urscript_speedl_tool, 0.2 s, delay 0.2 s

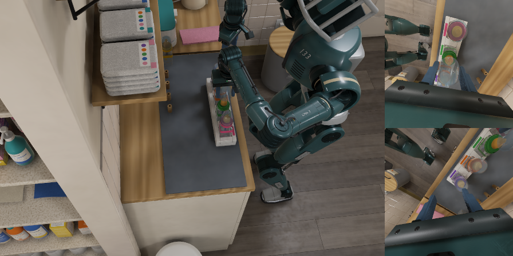R 159 1160 1076, 0 100 0, -55 0 -83, 62. L 141 1210 894, 0 100 0, -99 0 -11, 47. Base. Camera 2290, 1 85 52, 100 -1 0

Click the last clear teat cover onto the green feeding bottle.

speedl(in_tool([0.000, 0.000, 0.000, 0.00, 0.00, 0.00]), a=5) # right
rq_move(110) # right
speedl(in_tool([-0.001, 0.004, 0.106, 0.00, 0.00, 0.00]), a=5) # left
rq_move(167) # left
set_base([0.000, 0.000, 0.00])
